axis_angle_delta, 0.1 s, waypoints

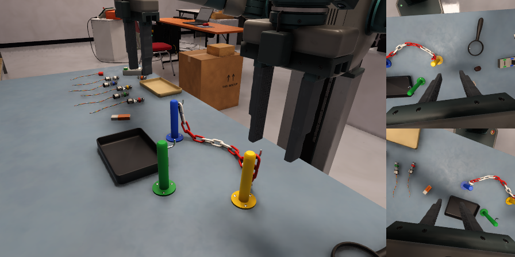R 608 -227 205, 1 -1 -100, 3 100 -1, 56. L 660 206 188, 1 1 -100, 12 99 1, 56. Camera 975 355 386, -62 -63 -48, -72 69 2

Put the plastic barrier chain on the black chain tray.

right position: -4.1 4.7 -2.0; rotation: 0.20 0.22 0.95 1.7
left position: -3.7 -3.2 -1.5; rotation: -0.09 0.02 -1.00 5.5
